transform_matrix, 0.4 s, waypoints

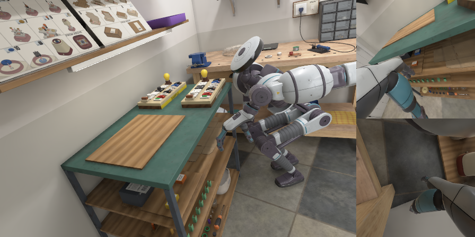R 558 -601 292, 21 -75 -62, 4 64 -76, 106, tips 30 58 150, 38 177 120, 6 190 125. L 534 503 781, 1 1 -100, -100 4 -1, 119, tips 22 14 152, 30 -130 154, 6 -130 154. Base. Camera 788 1344 1385, -2 -90 -44, -97 12 -20
right matrix: -0.978 0.040 0.205 0.558 -0.132 0.644 -0.754 -0.601 -0.162 -0.764 -0.624 0.292; gripper: 0.106; thumb: 0.030 0.058 0.150; index: 0.038 0.177 0.120; middle: 0.006 0.190 0.125
left matrix: -0.035 -0.999 0.006 0.534 -0.999 0.035 0.006 0.503 -0.006 -0.006 -1.000 0.781; gripper: 0.119; thumb: 0.022 0.014 0.152; index: 0.030 -0.130 0.154; middle: 0.006 -0.130 0.154
base: 0.000 0.000 0.000

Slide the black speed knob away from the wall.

right matrix: -0.978 0.041 0.206 0.558 -0.132 0.642 -0.755 -0.600 -0.163 -0.765 -0.623 0.294; gripper: 0.105; index: 0.038 0.178 0.120; middle: 0.006 0.190 0.126
left matrix: -0.035 -0.999 0.007 0.533 -0.999 0.035 0.005 0.505 -0.005 -0.006 -1.000 0.781
base: 0.020 -0.014 0.003
